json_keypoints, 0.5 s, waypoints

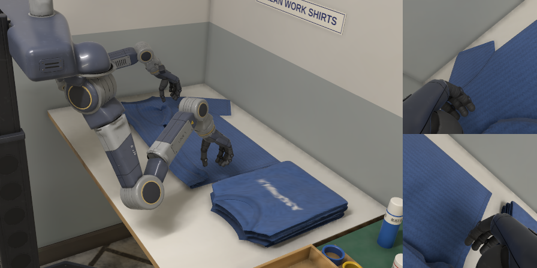R 489 -192 866, -8 0 -100, 100 1 -8, 37, tips 15 21 124, 21 72 125, 4 73 126, -13 73 122, -27 75 109. L 600 306 866, 0 0 -100, -100 -1 0, 37, tips 15 -21 124, 21 -73 125, 4 -73 125, -13 -73 121, -28 -75 109. Base. Camera -302 -1289 1692, 49 73 -47, 85 -53 7
{"right": {"points": [498.9, -191.3, 985.6, 460.4, -191.9, 868.5, 517.1, -191.3, 863.7], "thumb": [15.1, 20.8, 124.5], "index": [20.8, 72.5, 125.2], "middle": [3.8, 73.0, 125.6], "ring": [-12.7, 72.7, 121.6], "little": [-27.2, 74.7, 108.8]}, "left": {"points": [600.2, 305.5, 986.3, 571.8, 305.3, 866.3, 628.6, 305.7, 866.3], "thumb": [15.0, -20.9, 124.5], "index": [21.0, -72.8, 125.0], "middle": [4.1, -72.7, 125.5], "ring": [-12.7, -73.0, 121.2], "little": [-27.6, -74.8, 109.0]}, "base": [0.0, 0.0, 0.000]}

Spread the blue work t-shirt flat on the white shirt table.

{"right": {"points": [496.4, -218.5, 1027.0, 467.2, -219.4, 907.1, 525.0, -218.8, 907.0], "thumb": [15.2, 20.2, 124.8], "index": [21.1, 72.7, 125.1], "middle": [3.9, 72.5, 124.8], "ring": [-12.5, 73.3, 121.7], "little": [-27.1, 74.8, 108.8]}, "left": {"points": [614.1, 327.4, 1037.5, 585.4, 327.1, 917.5, 642.9, 327.5, 917.6], "thumb": [14.9, -20.7, 124.6], "index": [21.0, -72.6, 125.0], "middle": [4.3, -73.0, 125.0], "ring": [-12.8, -72.5, 121.3], "little": [-27.9, -74.8, 109.3]}, "base": [0.2, 0.0, 0.000]}
